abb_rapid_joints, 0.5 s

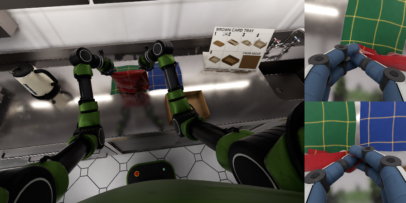R joints -10 26 93 35 -89 101, 680 -60 236, 39 0 -92, 0 -100 0, 0, tips 0 -4 145, 12 0 146, -12 4 147. L joints 1 25 95 40 -95 95, 681 160 236, 39 1 -92, 3 -100 0, 0, tips 0 1 143, 12 -3 147, -12 0 145. Torso joints 785. Base. Camera 101 -9 873, 48 -7 -88, -15 -99 0
T_ROB_R: MoveAbsJ [-10.1,26.3,93.2,35.4,-89.5,101.0], vmax, fine, tool0;
T_ROB_R: g_MoveTo 0.0;
T_ROB_R: Set_thumb [0.0,-4.1,144.5];
T_ROB_R: Set_index [11.5,0.1,145.6];
T_ROB_R: Set_middle [-11.5,3.9,147.4];
T_ROB_L: MoveAbsJ [0.8,25.0,95.4,39.8,-94.8,95.3], vmax, fine, tool0;
T_ROB_L: g_MoveTo 0.0;
T_ROB_L: Set_thumb [0.0,1.4,143.4];
T_ROB_L: Set_index [11.5,-2.5,147.0];
T_ROB_L: Set_middle [-11.5,-0.3,144.7];
Set_torso [785.4];
Set_base [0.0,0.0,0.0];

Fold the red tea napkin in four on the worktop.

T_ROB_R: MoveAbsJ [-10.8,18.7,96.1,35.8,-89.2,102.2], vmax, fine, tool0;
T_ROB_R: g_MoveTo 0.5;
T_ROB_R: Set_thumb [0.0,24.6,125.3];
T_ROB_R: Set_index [11.5,-20.9,132.7];
T_ROB_R: Set_middle [-11.5,-21.9,131.8];
T_ROB_L: MoveAbsJ [1.1,17.2,98.2,40.0,-95.1,95.5], vmax, fine, tool0;
T_ROB_L: Set_thumb [0.0,-23.7,126.9];
T_ROB_L: Set_index [11.5,22.1,132.1];
T_ROB_L: Set_middle [-11.5,18.2,133.6];
Set_base [0.1,0.1,0.0];
